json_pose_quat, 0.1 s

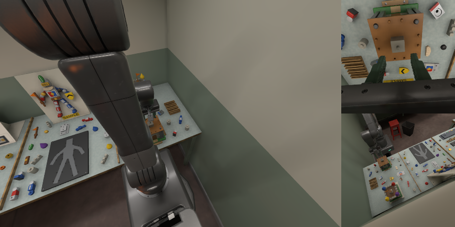R 334 -84 198, 17 0 -99, 1 100 0, 46. Base. Camera -100 -30 743, 58 -25 -77, -39 -92 0
{"arm": {"position": [0.334, -0.084, 0.198], "rotation": [0.086, 0.004, 0.996, 0.000], "gripper": 0.046}, "base": [0.000, 0.000, 0.000]}

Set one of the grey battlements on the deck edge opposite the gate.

{"arm": {"position": [0.334, -0.086, 0.198]}, "base": [0.000, 0.003, 0.000]}
